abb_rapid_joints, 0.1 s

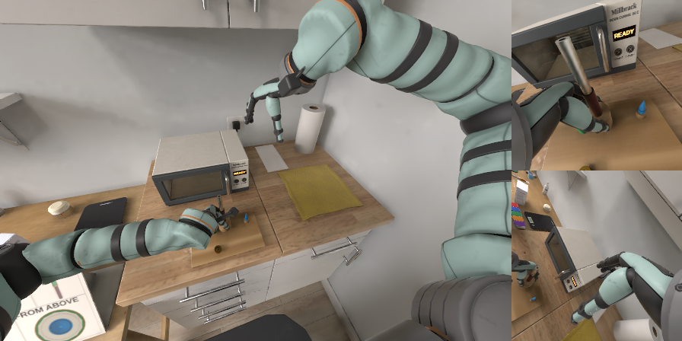R joints 102 77 -58 119 -115 91 -161, 437 -151 496, 4 2 -100, 91 42 5, 81, tips 13 -10 103, 18 89 104, 3 90 105. L joints 68 32 -75 115 58 -97 155, 435 -36 185, 5 -47 -88, -95 -29 10, 30, tips 8 -21 107, 20 -61 108, 3 -65 109. Torso joints 296. Base. Camera 115 -27 673, 71 -24 -66, -30 -95 2
T_ROB_R: MoveAbsJ [101.6,76.7,-58.5,118.7,-114.6,90.8,-161.2], vmax, fine, tool0;
T_ROB_R: g_MoveTo 80.6;
T_ROB_R: Set_thumb [12.8,-10.5,103.3];
T_ROB_R: Set_index [17.8,89.1,104.2];
T_ROB_R: Set_middle [3.5,89.7,105.3];
T_ROB_L: MoveAbsJ [68.0,32.5,-75.4,115.1,58.0,-96.6,155.3], vmax, fine, tool0;
T_ROB_L: g_MoveTo 29.6;
T_ROB_L: Set_thumb [7.8,-20.7,106.5];
T_ROB_L: Set_index [20.5,-61.0,107.9];
T_ROB_L: Set_middle [2.6,-64.9,108.9];
Set_torso [296.1];
Set_base [0.0,0.0,0.0];

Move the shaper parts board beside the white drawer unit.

T_ROB_R: Set_thumb [12.6,-10.3,103.3];
T_ROB_R: Set_index [17.8,89.0,104.3];
T_ROB_R: Set_middle [3.4,89.6,105.3];
T_ROB_L: MoveAbsJ [67.9,32.4,-75.5,115.1,58.0,-96.7,155.3], vmax, fine, tool0;
T_ROB_L: g_MoveTo 14.9;
T_ROB_L: Set_thumb [12.8,-48.3,98.9];
T_ROB_L: Set_index [19.1,-50.6,106.1];
T_ROB_L: Set_middle [3.1,-49.5,104.5];
